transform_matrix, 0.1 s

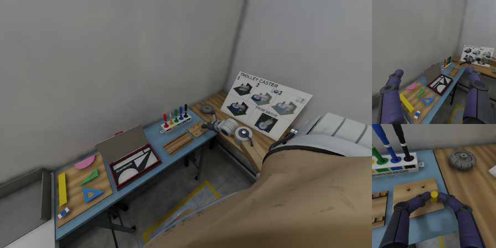R 446 -488 920, 75 -19 -64, -24 -97 0, 11, tips 0 -13 146, 0 14 146. L 329 310 1227, 62 -78 -7, -78 -62 8, 126, tips 0 75 146, 0 -74 147. Base. Head -37 46. Camera 78 -48 1499, 56 -42 -72, -60 -80 0
right matrix: 0.618 -0.239 0.749 0.446 -0.150 -0.971 -0.186 -0.488 0.772 0.002 -0.636 0.920; gripper: 0.011; thumb: 0.000 -0.013 0.146; index: 0.000 0.014 0.146
left matrix: 0.107 -0.778 0.619 0.329 -0.005 -0.623 -0.783 0.310 0.994 0.081 -0.071 1.227; gripper: 0.126; thumb: 0.000 0.075 0.146; index: 0.000 -0.074 0.147
base: 0.000 0.000 0.000
head: -0.641 0.802

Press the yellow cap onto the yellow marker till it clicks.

right matrix: 0.623 -0.213 0.753 0.457 -0.134 -0.977 -0.166 -0.476 0.771 0.003 -0.637 0.952; gripper: 0.000; thumb: 0.000 -0.004 0.141; index: 0.000 -0.001 0.140
left matrix: 0.106 -0.778 0.619 0.329 -0.006 -0.623 -0.782 0.310 0.994 0.079 -0.071 1.227
head: -0.640 0.799
